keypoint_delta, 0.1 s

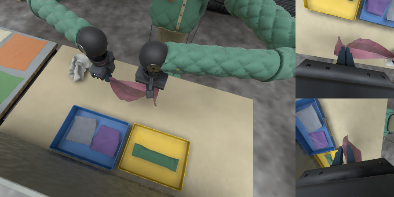R -160 530 328, 0 100 0, 32 0 95, 13. L 30 517 264, 0 100 0, -95 0 33, 3. Base. Camera 847, 3 92 40, 100 -4 0

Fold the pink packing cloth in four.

R500500500502500506498500494 L500500500504500499496500502 B500500500
